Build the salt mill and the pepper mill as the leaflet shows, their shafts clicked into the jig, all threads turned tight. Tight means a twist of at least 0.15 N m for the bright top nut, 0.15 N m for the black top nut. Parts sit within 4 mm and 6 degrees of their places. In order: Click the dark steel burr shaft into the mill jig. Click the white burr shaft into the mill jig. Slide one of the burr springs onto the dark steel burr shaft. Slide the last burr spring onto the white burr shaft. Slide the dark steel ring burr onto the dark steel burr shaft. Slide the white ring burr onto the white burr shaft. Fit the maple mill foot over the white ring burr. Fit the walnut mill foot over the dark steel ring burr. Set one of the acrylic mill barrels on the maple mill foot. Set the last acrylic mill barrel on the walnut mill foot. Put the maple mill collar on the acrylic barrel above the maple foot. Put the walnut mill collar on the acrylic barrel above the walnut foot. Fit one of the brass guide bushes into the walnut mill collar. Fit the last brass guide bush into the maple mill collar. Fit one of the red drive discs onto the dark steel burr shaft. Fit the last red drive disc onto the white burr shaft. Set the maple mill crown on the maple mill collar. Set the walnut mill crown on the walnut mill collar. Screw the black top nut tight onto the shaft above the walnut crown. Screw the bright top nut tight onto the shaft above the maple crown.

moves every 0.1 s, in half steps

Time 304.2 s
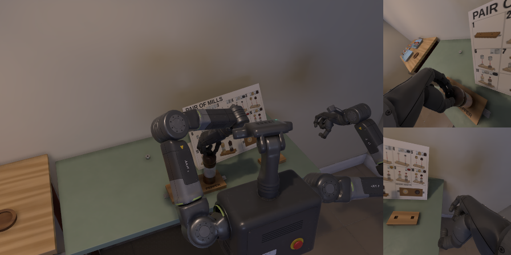C539 R637748542461592497493500600029t516517607i516577607m506543574r490540566l479540559e687746460 L517744507500600500598500482020t515473625i524438625m506438626r490460566l479461559e481672457

L498498498500590500500i500504500
L498498498500608500500t500495499i499501500m500503500
L498498498500616500500t501489497i499504498m500505498r500499498l500499499e400524455
L498500498500618500500t501484495i498506497m500508497r500500497l501500497
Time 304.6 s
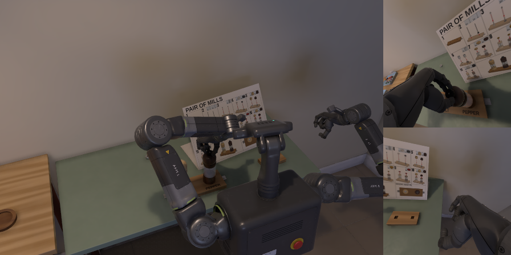C539 R636748542461592497493500600029t516517607i516577607m506543574r490540566l479540559e687746460 L517744507500600499567500426018t516472624i524439626m506438625r490460565l479461559e467673450

L498500498500620498500t501482495i498508497m500508497l501499497e391554452
L498498498500618498500t500484495m500508497r500500497
L498498498500616498500r500500497l501499498e408572459
L498498498500612498500i499509497l500500498
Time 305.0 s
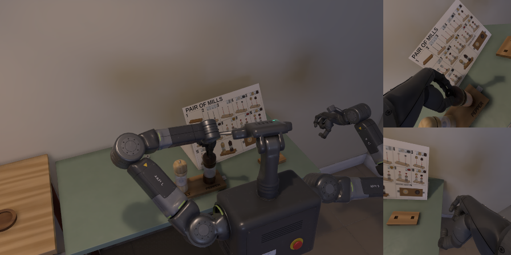C539 R636748542461592497493500600029t516517607i516577607m506543574r490540566l479540559e687747460 L517744507500600499496499400016t516470624i523439625m506439625r490460562l479460556e448685442

L498498500500608498500t499485496r500500497l500500498
L498498500500606498500e454594508
L498498500500606498500r500499497l500499498e469602527
L498498500500606500500
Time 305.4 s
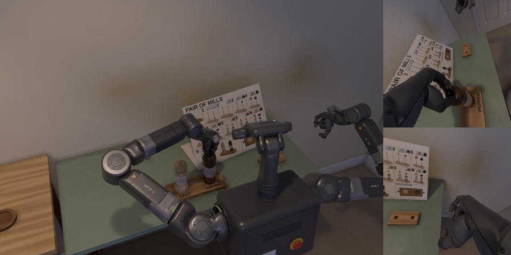C539 R636748542461592497493500600029t516517607i516577607m506543574r490540566l479540559e687747460 L517744507500600499433499426016t516470624i524439625m506439625r490460559l479460553e438702442

L498498500500608500500t499490497i499505498m500506497r500499498l500499498
L498498498500614500500t499488496i499506498m500507497
L498498498500618498500t499486496i498507498m500508497r499499499l500499499e540548570
L498498498500622498500t499485495i498508497m500509496
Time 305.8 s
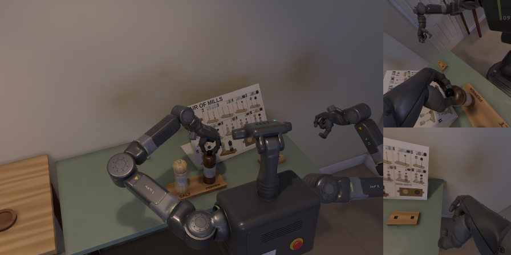C539 R637748542461592497493500600029t516517607i516577607m506543574r490540566l479540559e687747460 L517744507500600499401500489016t516470624i524439625m506438625r490459557l478459551e441714453

L498498500500616500500t499489497i499506498m500507497r500499499e569514578
L498498500500604500500i499507498r500499499
L498498498502580500500t499487496i499508498m499508497
L498498498502548500500t499485495m499509496
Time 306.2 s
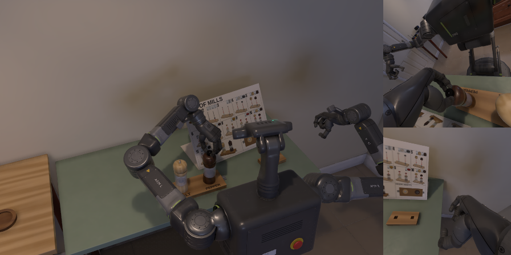C539 R637748542461592497493500600029t516517607i516577607m506543574r490540566l479540559e687746460 L517744507501600500416501554016t516470624i524439625m506438625r490458556l478458551e453717466

hold
Lt499487496
Lt499491498i498506498m500506498
Lt499492498i499505498
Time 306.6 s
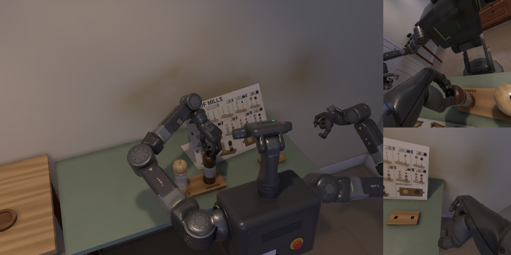C539 R636748542461592497493500600029t516517607i516577607m506543574r490540566l479540559e687746460 L517744507500600500421500561016t515470624i524439625m506439625r490458556l478458551e455717467

L498498500500496500500t500497499i499502499m500502499
L498498500500494500500t500499500i501500500m500499500
L498498500500494500500t500501500i500499500
L498498498500496500500t500502500i500498500m500499500
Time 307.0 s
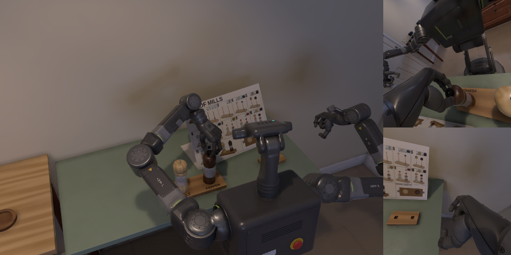C539 R636748542461592497493500600029t516517607i516577607m506543574r490540566l479540559e687746460 L517744507500600500419500558019t515471624i525437626m506437625r490458556l478458551e454717467

L498498498500474500500t500502500i500498500m500498500
L498498498500444500500t500504500i500495500m500495500r500500501e460494464
L496498497500412500500i499494500m500495500r500502503l500500503
L497498495500394500500t500502500r500502506l500501503e436478429
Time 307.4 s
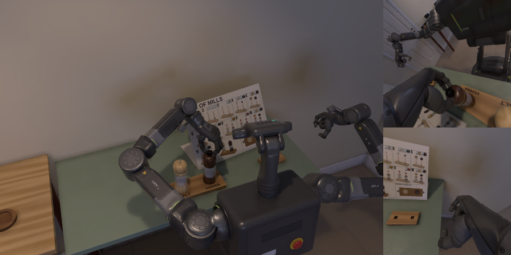C539 R636748542461592497493500600029t516517607i516577607m506543574r490540566l479540559e687747460 L516744507500600500403500522028t515475624i524432626m506432625r490459558l478458552e448716461

L499498496500384500500i499498500m501498500r500501504l501502506
L501496496502382500500r500500503l500501503
L500498498502386500500i500501500r500500502l500500503e464448430
L500498498502392498500r500500502l500500502e483426438
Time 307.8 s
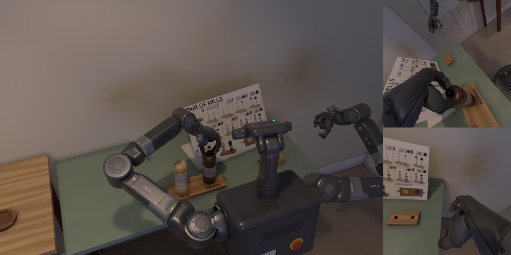C539 R636748542461592497493500600029t516517607i516577607m506543574r490540566l479540559e687747460 L516744507499600500414499449029t515475624i524431626m507431625r490459562l478460557e438710447

L498498498500396498500r500500502
L499496496500396498500r500500502
L498498498500394498500r500500502l500500501
L500498498500392500500r500500502e548420507
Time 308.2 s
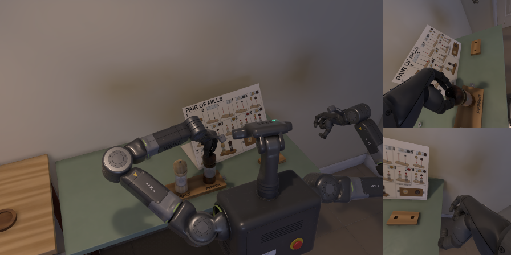C539 R636748542461592497493500600029t516517607i516577607m506543574r490540566l479540559e687746460 L516744507500600500465500406029t515475624i524431626m507431625r490459565l478460559e440695441

L500498500500392500500
L500498500500386500500l501501501e583418534
L498498500500382500500
L498498500500380500500
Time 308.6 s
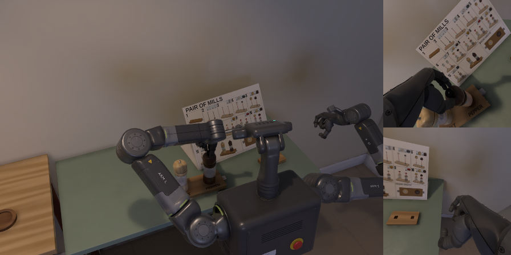C539 R637748542461592497493500600029t516517607i516577607m506543574r490540566l479540559e687747460 L516744507500600500537500407029t515475624i524431626m507431625r490459566l479461560e454681446

L498498500500380500500e613448551
L498498500500380500500
L498498500500382502500e608472544
L498500498500392502500e595482536
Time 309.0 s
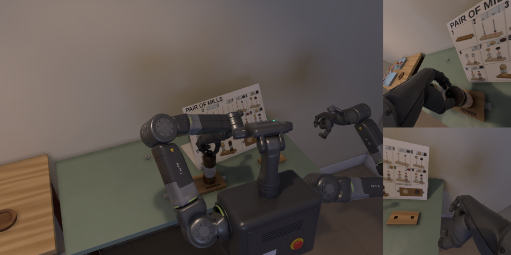C539 R637748542461592497493500600029t516517607i516577607m506543574r490540566l479540559e687746460 L516744507500600500591500459029t515475624i524431626m507431625r490459566l479461560e473673455

L500498498500410500500
L500496498500444500500
hold
L496500497500496500500
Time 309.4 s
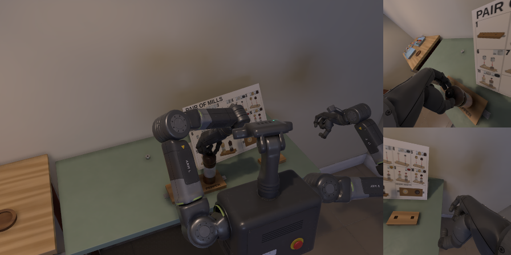C539 R636748542461592497493500600029t516517607i516577607m506543574r490540566l479540559e687746460 L517743507500600500600500491029t515475624i524431626m507431625r490459566l479461560e483672458

hold
hold
L500500500500504500500t500496500i500506500m500505500
L500500500500506500500
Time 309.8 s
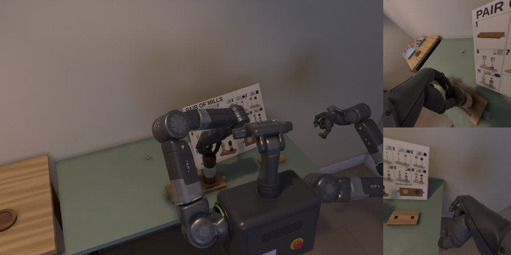C539 R636748542461592497493500600029t516517607i516577607m506543574r490540566l479540559e687746460 L517744507500600500599500490025t515473624i524434626m507433625r490459566l479461560e483672458

Lt500496500i500506500m500505500
Lt500499500i500506500m500505500
Lt500501500i500506500m500505500
L498498498500506500500i500501500m500506500
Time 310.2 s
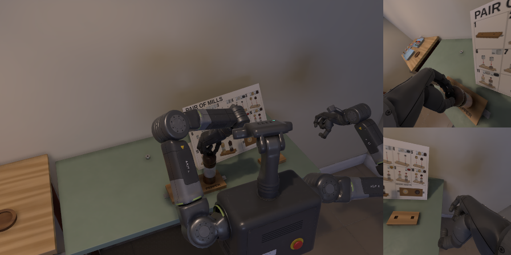C539 R636748542461592497493500600029t516517607i516577607m506543574r490540566l479540559e687746460 L516744507500600500599500488019t515473625i524440626m507438626r490459566l479461560e483672458

L498498498500532500500t501487497i499506498m499505498r500500499l500500499
L498498498500562498500t502474491i497511495m499509495r500500497l500500497e462496477
L498498498500590498500t502469488i497514494m499511493l501500497
L498498498500608500500t501476492i498511496m500509495r500500497
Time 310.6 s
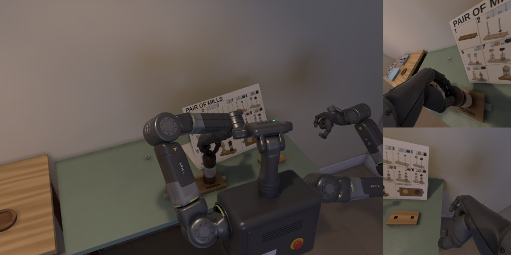C539 R637748542461592497493500600029t516517607i516577607m506543574r490540566l479540559e687747460 L517744507500600500586500448016t516470624i524440625m506439625r490460563l479461557e476672455

L496498497500618500500t501475491i498513495m500511495r500500497l501499497e400524455
L496498497500620500500t502472489i497515494m499513494
L496498497500618498500t502469487i497516494m499514493r500500497
L496498497500618498500r500500497l500500498e398566455
